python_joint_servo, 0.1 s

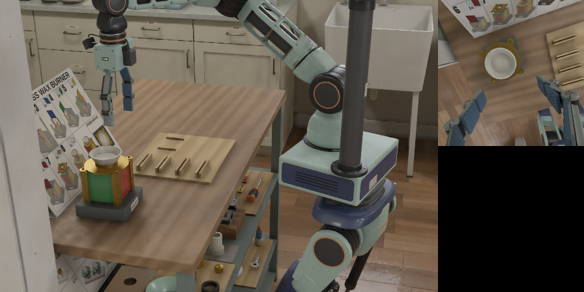R joints -2 51 78 73 -49 91 57, 442 372 269, 0 1 -100, 27 -96 -1, 98. Torso joints 400. Base. Camera -626 1504 882, 51 -75 -42, -83 -56 -1
arm.servo_j([-0.043, 0.887, 1.362, 1.280, -0.855, 1.593, 0.989])
arm.gripper.move(0.098)
torso.move(0.400)
base.move(0.000, 0.000, 0.000)

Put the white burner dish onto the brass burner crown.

arm.servo_j([-0.039, 0.882, 1.366, 1.281, -0.848, 1.602, 0.989])
